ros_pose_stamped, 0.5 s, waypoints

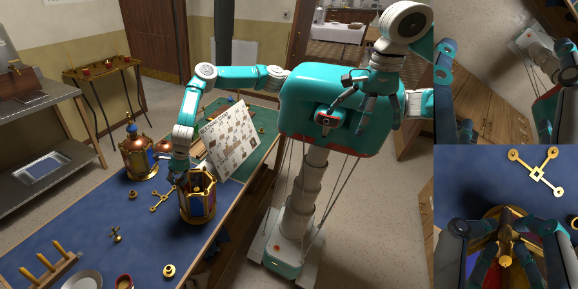R 552 -455 998, 13 -15 -98, -97 17 -15, 30, tips 0 -22 123, 21 0 123, 0 21 123, -21 0 123. L 414 67 1359, 0 0 -100, 0 -100 0, 126, tips 0 73 123, 73 0 123, 0 -73 123, -73 0 123. Base. Camera 1017 -3 1645, -69 -40 -60, -50 87 -1
right_pose: {position: {x: 0.5519, y: -0.4555, z: 0.9980}, orientation: {x: -0.638, y: 0.764, z: -0.098, w: 0.001}}
right_gripper: {position: 0.0297}
right_thumb: {thumb_x: 0.0000, thumb_y: -0.0217, thumb_z: 0.1233}
right_index: {index_x: 0.0214, index_y: 0.0000, index_z: 0.1232}
right_middle: {middle_x: 0.0000, middle_y: 0.0213, middle_z: 0.1229}
right_ring: {ring_x: -0.0211, ring_y: 0.0000, ring_z: 0.1226}
left_pose: {position: {x: 0.4138, y: 0.0670, z: 1.3589}, orientation: {x: 1.000, y: 0.000, z: -0.001, w: 0.001}}
left_gripper: {position: 0.1261}
left_thumb: {thumb_x: 0.0000, thumb_y: 0.0727, thumb_z: 0.1231}
left_index: {index_x: 0.0728, index_y: 0.0000, index_z: 0.1231}
left_middle: {middle_x: 0.0000, middle_y: -0.0728, middle_z: 0.1231}
left_ring: {ring_x: -0.0728, ring_y: 0.0000, ring_z: 0.1231}
base: {forward: 0.0000, left: 0.0000, turn_left: 0.000}

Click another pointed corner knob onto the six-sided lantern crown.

right_pose: {position: {x: 0.5531, y: -0.4568, z: 1.0007}, orientation: {x: -0.642, y: 0.767, z: 0.000, w: -0.003}}
right_gripper: {position: 0.0295}
right_thumb: {thumb_x: 0.0000, thumb_y: -0.0223, thumb_z: 0.1233}
right_index: {index_x: 0.0217, index_y: 0.0000, index_z: 0.1232}
right_middle: {middle_x: 0.0000, middle_y: 0.0211, middle_z: 0.1230}
right_ring: {ring_x: -0.0213, ring_y: 0.0000, ring_z: 0.1226}
left_pose: {position: {x: 0.4137, y: 0.0670, z: 1.3589}, orientation: {x: 1.000, y: 0.000, z: -0.001, w: 0.001}}
